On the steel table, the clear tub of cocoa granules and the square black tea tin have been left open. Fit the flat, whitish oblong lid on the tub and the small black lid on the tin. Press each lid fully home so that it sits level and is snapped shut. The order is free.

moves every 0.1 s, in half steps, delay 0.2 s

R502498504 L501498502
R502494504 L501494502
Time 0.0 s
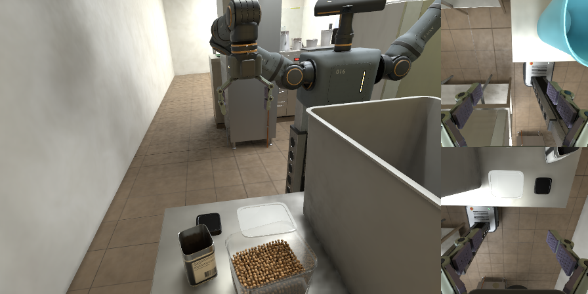C528 R513553396500600500401500490106e502510476 L712557414500600500401500490106e716488494

R502484504e502482499 L502484504e499484498
R499468503e501468497 L502468504e502468499
R499450503e502450499 L502452504e500452500
R500436504e506438499 L500438504e495444498
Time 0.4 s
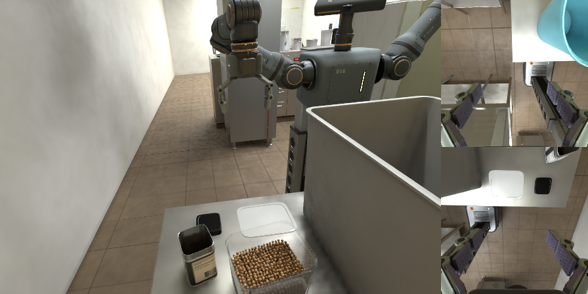C528 R513552396500600500401500490106e503509476 L712555414500600500401500490106e715487494

R502436504e509436500 L500436504e493442499
R502442504e506440499 L501442502e496446497
R501448502e502448499 L501448502e498448496
R501446502e502446499 L501448502e498448496
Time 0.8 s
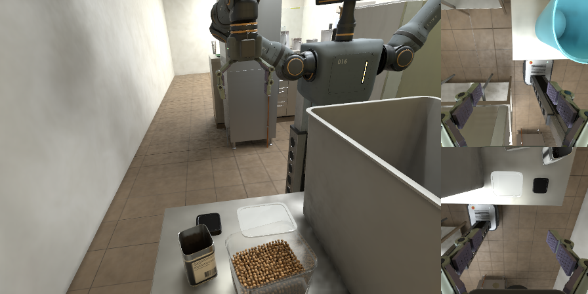C528 R513542397500600500401500490106e503499476 L712545414500600500400500490106e715478495

R501446502e502446499 L501446502e499448498
R499446503e502446499 L502448504e499448498
R500448504e502448499 L502450504e501448497
R500448504e499450498 L500450504e501450497
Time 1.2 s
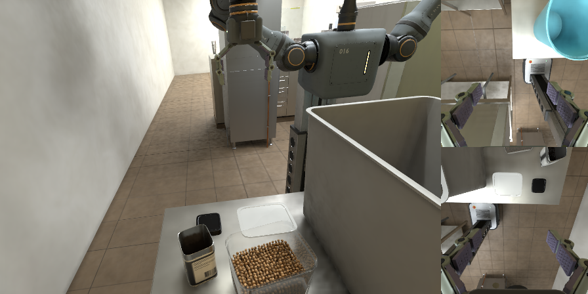C528 R513532396500600500401500490106e504490476 L712536414500600500400500490106e715469495

R502456504e495456498 L501456502e503450496
R501470502e494468497 L501470502e504462495
hold
hold
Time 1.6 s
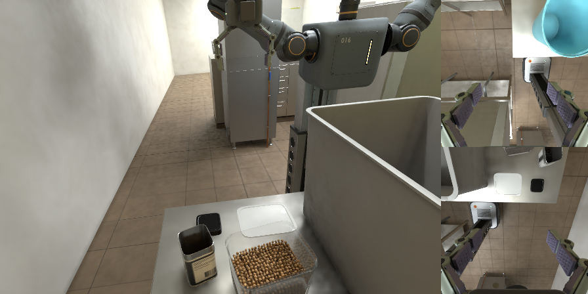C528 R513524397500600500401500490106e503482476 L712528414500600500401500490106e715460495

hold
hold
hold
R480514493496512502500
R456536478491524505500
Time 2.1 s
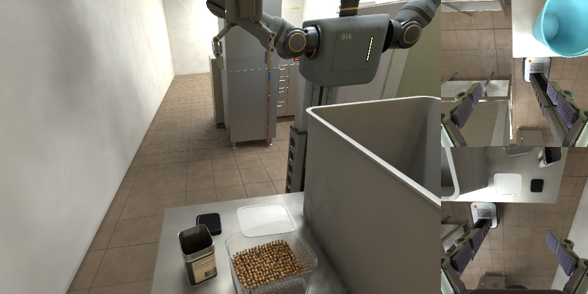C528 R513523396500600500401500490106e503480476 L712527413500600500400500490106e716458494

R426566461486542508500
R409586450484554509500
R401604445482562510500
R405612447483564511500
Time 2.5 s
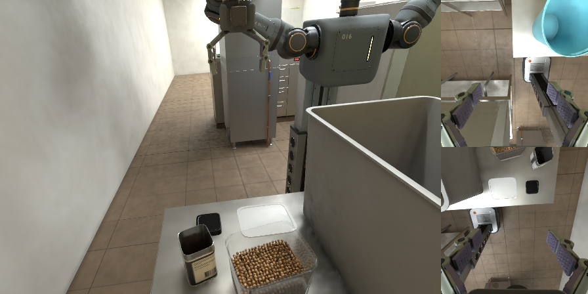C528 R507529393498600496400498502106e499487475 L712527414500600500401500490106e716458494

R416616455483564511500
R427618463483562511500e489630472
R439626467483564511500e496636472
R445634471485566510500
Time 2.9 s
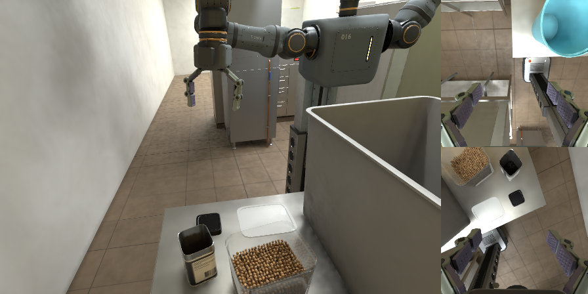C528 R489548383490599490408495539106e493506470 L711527413500600500400500490106e716458494

R455644477486566512500
R466650480486566512500
R482654487487566514500
R496654493487564514500
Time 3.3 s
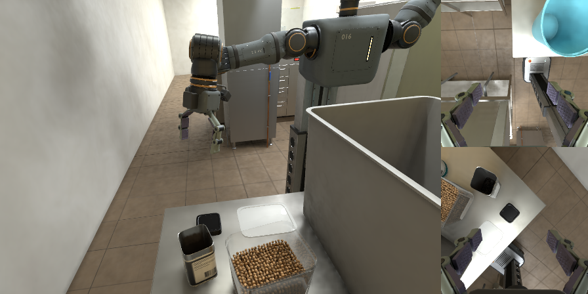C528 R479571378480597487430495572106e494530465 L712527414500600500400500490106e716458494

R512652500488562516500
R525648504488558516500
R531626506490550515500
R532598508492538514500
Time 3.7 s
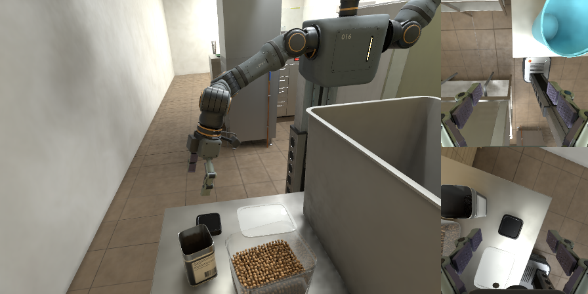C528 R477599376469595491464497593106e502552462 L712527414500600500400500490106e716458494

R523558505496524509500
hold
R505506504498504501500
L500498504
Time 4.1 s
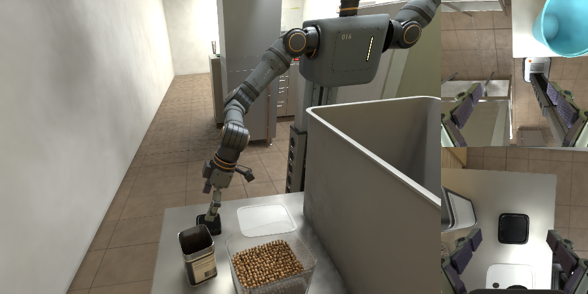C528 R481618376460592496488499599106e512566460 L712527413500600500400500490106e716458494

hold
R501498502
R501512502
R500530500
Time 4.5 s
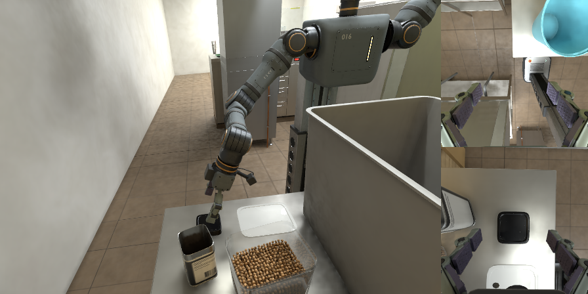C528 R482619376460591496490500600106e513567460 L712527414500600500401500490106e716458494

R500548500
R500556500
R500554500
R501548502498498501500
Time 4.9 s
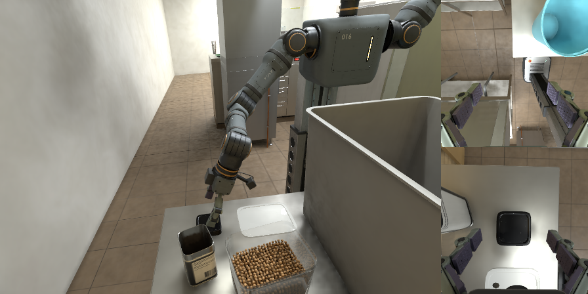C528 R482624376460592496490500600106e515569459 L712527414500600500401500490106e716458494

R501532502
R502516504
hold
R501500502500500500462
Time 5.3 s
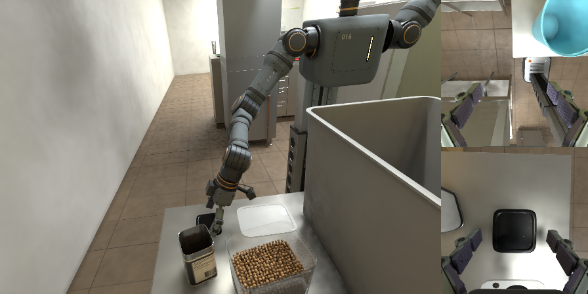C528 R482633376460591496490500599106e519572458 L712527414500600500400500490106e716458494

R501498502
hold
hold
hold
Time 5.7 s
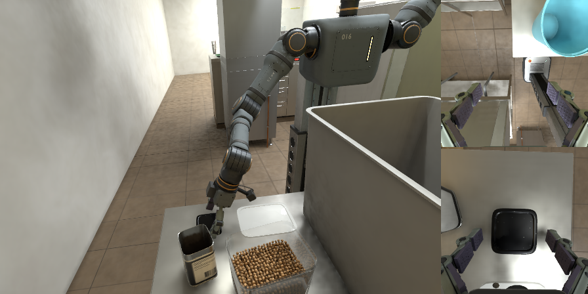C528 R482633376460591496489500599100e519572458 L712527414500600500400500490106e716458494

hold
hold
hold
hold
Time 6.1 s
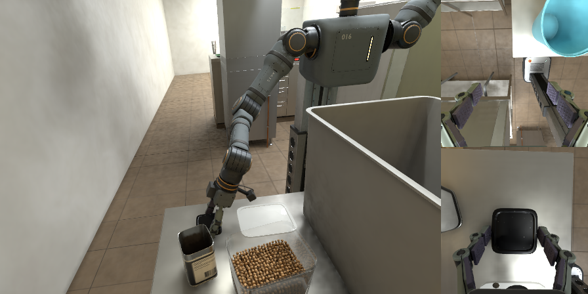C528 R482634376460591496489500599081e519572458 L712527414500600500401500490106e716458494

hold
R500494504
hold
hold
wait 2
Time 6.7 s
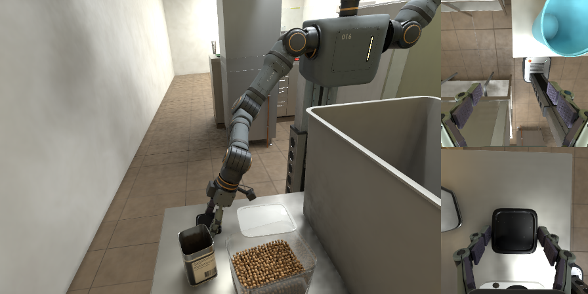C528 R482633376460591496489500599081e519572459 L712527414500600500400500490106e716458494

R501470502
R501438502
R501398502500494500500
R501372502500488500500
R498358492500482500500
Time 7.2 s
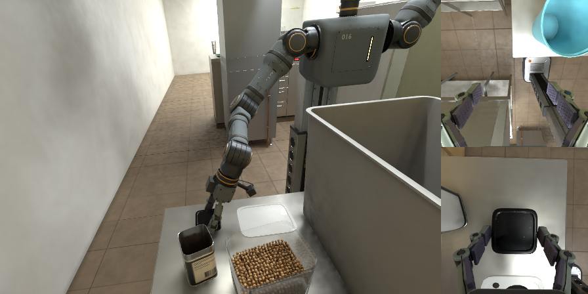C528 R482627376459591495489500599081e517571459 L712527413500600500400500490106e716458494

R496358477502478499500
R494382439502476499500
R490412403500476500500
R490448373500478500500
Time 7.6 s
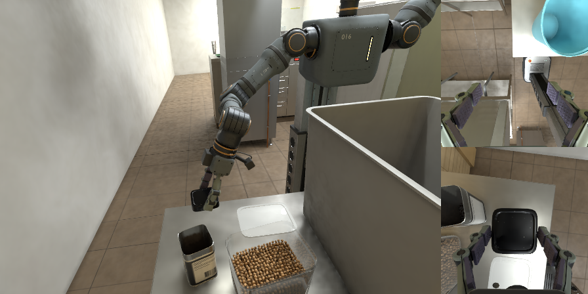C528 R481604374460591491478500598081e508561461 L712527414500600500401500490106e716458494

R490474362499480503500
R495500375499482503500
R498516401497484504500
R500532443
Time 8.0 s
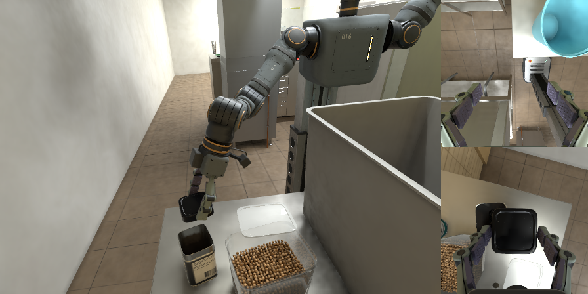C528 R478595352463592487466500594081e519559440 L712527413500600500400500490106e716458494

R502538474
R502530495
hold
R501504502
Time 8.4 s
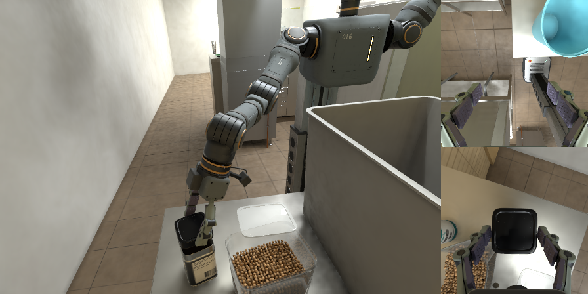C528 R478601341463592484461500592081e528552427 L712527414500600500400500490106e716458495

hold
hold
hold
R503502505500498500500
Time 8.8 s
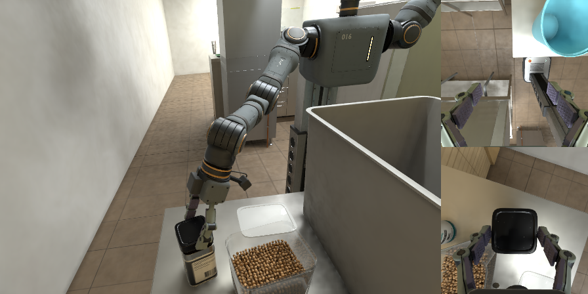C528 R478602341463591484461500592081e529553426 L712527414500600500401500490106e716458495

R503506505
R503510505
R504510503
R504510503
R501510502
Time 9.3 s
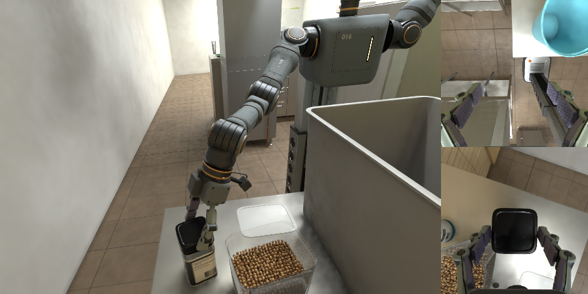C528 R478604341463591484460500592081e529553427 L712527414500600500400500490106e716458495

R502510504
R502510504
R502510504
R502510504
